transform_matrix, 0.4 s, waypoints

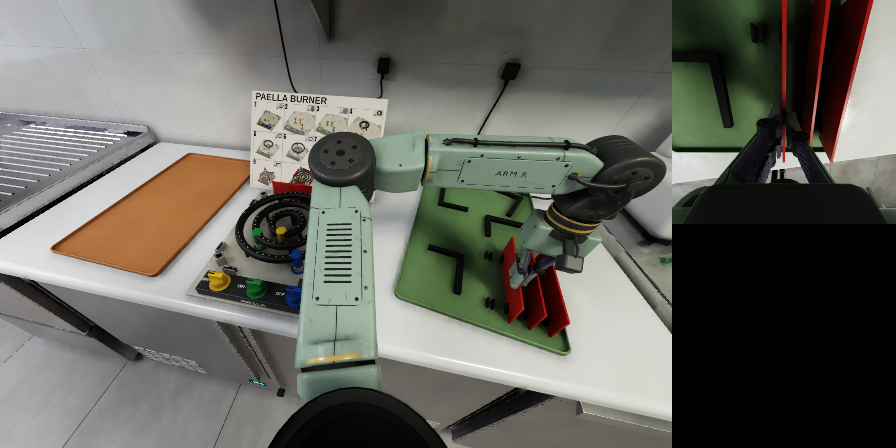R 598 -290 71, 0 -1 -100, -20 -98 1, 3. Base. Head 11 43. Camera 237 16 489, 72 14 -68, 20 -98 0
matrix: 0.980 -0.197 -0.001 0.598 -0.197 -0.980 -0.005 -0.290 0.000 0.006 -1.000 0.071; gripper: 0.003
base: 0.000 0.000 0.000
head: 0.198 0.750

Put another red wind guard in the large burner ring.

matrix: 0.980 -0.197 -0.001 0.599 -0.197 -0.980 -0.006 -0.281 0.000 0.006 -1.000 0.111; gripper: 0.000
head: 0.196 0.750
